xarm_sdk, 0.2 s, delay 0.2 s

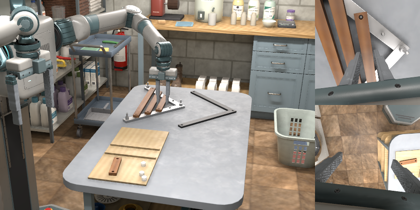R 477 -438 324, 0 0 -100, 0 100 0, 128. L 471 467 27, 0 -2 -100, 97 23 0, 33. Base. Camera 1275 -1319 815, -39 84 -38, 91 43 1
right.set_servo_cartesian([476.9, -438.1, 323.9, 180.0, -0.1, 180.0])
right.set_gripper_position(850)
left.set_servo_cartesian([471.4, 466.9, 27.4, -179.9, 1.0, 103.3])
left.set_gripper_position(218)
base.move(0.0, 0.0, 0.0)

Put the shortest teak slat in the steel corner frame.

right.set_servo_cartesian([476.6, -437.9, 324.1, 180.0, 0.0, 180.0])
left.set_servo_cartesian([478.5, 416.9, 90.6, -179.9, 0.6, 103.8])
